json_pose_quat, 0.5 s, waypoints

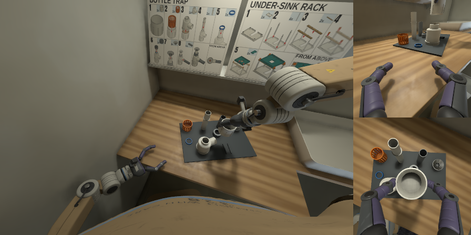R 377 -288 197, 46 -2 -89, -2 -100 1, 61, tips 0 -41 146, 0 37 146. L 343 56 37, 50 -85 -17, -86 -51 0, 88, tips 0 52 146, 0 -52 147. Base. Camera 92 -10 636, 63 -8 -77, -12 -99 0
{"right": {"position": [0.377, -0.288, 0.197], "rotation": [0.007, 0.972, -0.011, 0.236], "gripper": 0.061, "thumb": [0.000, -0.041, 0.146], "index": [0.000, 0.037, 0.146]}, "left": {"position": [0.343, 0.056, 0.037], "rotation": [0.319, 0.664, -0.381, 0.558], "gripper": 0.088, "thumb": [0.000, 0.052, 0.146], "index": [0.000, -0.052, 0.147]}, "base": [0.000, 0.000, 0.000]}

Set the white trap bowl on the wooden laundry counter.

{"right": {"position": [0.372, -0.083, 0.195], "rotation": [-0.048, 0.950, 0.212, 0.226], "gripper": 0.046, "thumb": [0.000, -0.027, 0.144], "index": [0.000, 0.017, 0.142]}, "left": {"position": [0.343, 0.057, 0.036], "thumb": [0.000, 0.052, 0.147]}}
